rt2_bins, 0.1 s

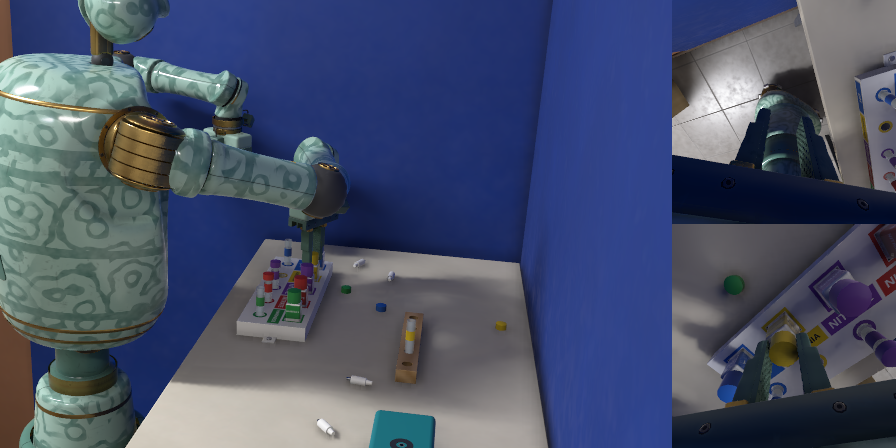R 487 10 79, 0 0 -100, -91 -40 0, 25. L 399 262 176, 0 1 -100, 35 -94 -1, 28. Base. Camera -371 -1536 731, 48 82 -31, 87 -49 5

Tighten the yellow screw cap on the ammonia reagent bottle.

0 128 128 128 128 128 128 255 128 128 128 128 128 128 191 128 128 128
